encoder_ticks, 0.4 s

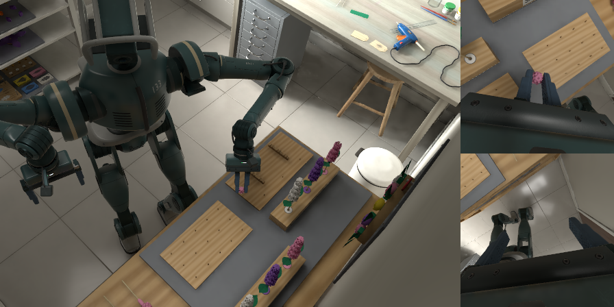R joints -2 121 31 117 -49 97 -141, 313 -314 385, 0 0 -100, 0 -100 0, 110. L joints 77 68 -82 129 -116 63 38, 444 203 165, 47 -25 -84, -47 -88 0, 18. Torso joints 378. Base. Camera 980 -279 1369, -46 35 -82, 51 85 8
2022,3426,2403,3378,1487,3157,446,110,2922,2818,1112,3517,730,2765,2479,18,378,0,0,2048

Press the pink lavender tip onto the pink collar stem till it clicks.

2022,3427,2403,3378,1486,3157,446,110,2938,3012,1167,3485,925,2730,2226,12,378,0,0,2048
